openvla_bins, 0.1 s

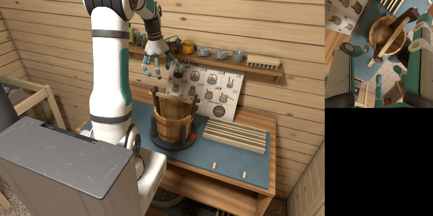R -9 -166 983, 14 82 55, -65 50 -57, 82, tips 0 -50 147, 110 -35 132, 29 39 147, -29 40 147, -108 -35 134. Base. Camera 819, -1 -79 -61

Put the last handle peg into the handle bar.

140 122 124 130 126 132 166 128 125 128 128 128 128 130 130 128 126 130 128 128 128 128 128 128 128
